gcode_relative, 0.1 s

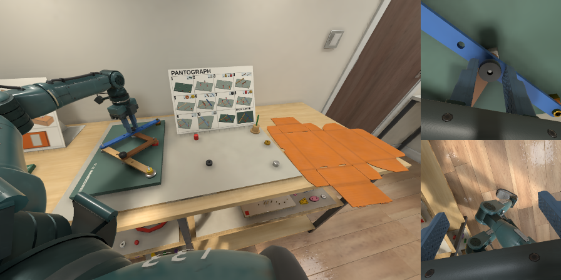R 248 -431 112, 0 0 -100, -84 -55 0, 110. L 454 571 72, 0 0 -100, 98 19 0, 31. Base. Camera 108 34 426, 72 31 -63, 40 -92 0

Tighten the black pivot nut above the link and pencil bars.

T2 G91 G1 X0.0 Y0.0 Z0.0 A0.2 B0.1 C6.1 S14.8
